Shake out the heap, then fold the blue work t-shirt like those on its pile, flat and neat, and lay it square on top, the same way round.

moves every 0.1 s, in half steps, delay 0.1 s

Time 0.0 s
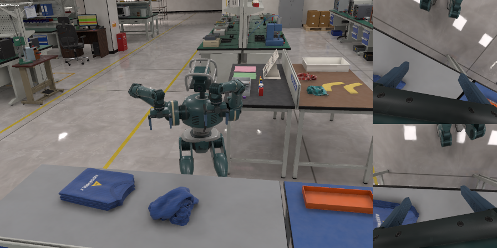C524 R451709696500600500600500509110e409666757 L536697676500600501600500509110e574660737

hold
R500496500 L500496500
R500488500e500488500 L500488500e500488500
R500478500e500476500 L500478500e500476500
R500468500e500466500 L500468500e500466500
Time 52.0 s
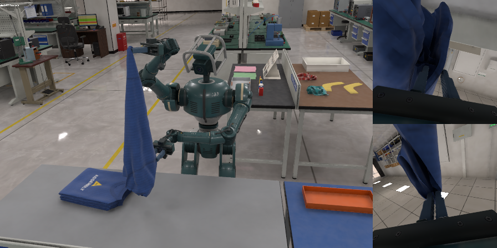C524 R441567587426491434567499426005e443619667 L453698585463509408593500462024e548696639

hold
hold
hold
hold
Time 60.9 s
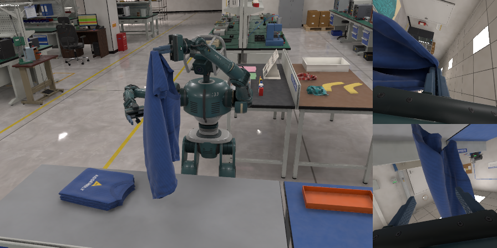C524 R434671638542514410591500542088e400669763 L464570594413500450500400500003e563618646

hold
hold
hold
hold
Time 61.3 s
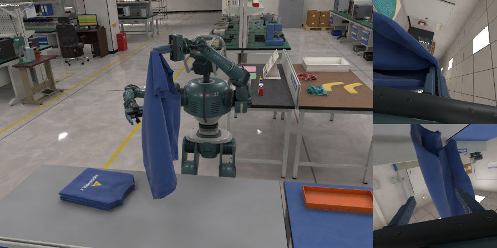C524 R434671638542514410591500542088e400669763 L464570594413500450500400500003e563618646

hold
hold
hold
hold
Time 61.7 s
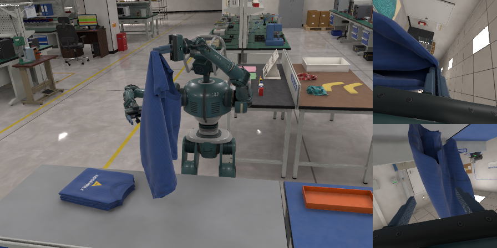C524 R434671638542514410591500542088e400669763 L464570594413500450500400500003e563618646

hold
hold
hold
hold
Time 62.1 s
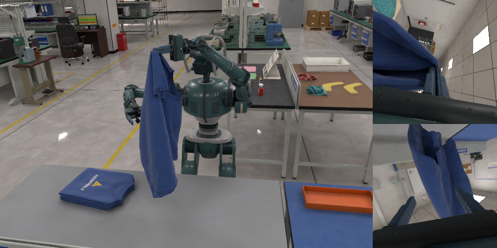C524 R434671638542514410591500542088e400669763 L464570594413500450500400500003e563618646

hold
hold
hold
hold
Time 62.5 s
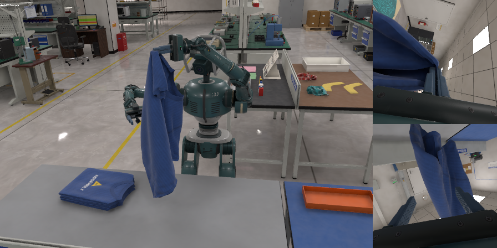C524 R434671638542514410591500542088e400669763 L464570594413500450500400500003e563618646

hold
hold
hold
hold
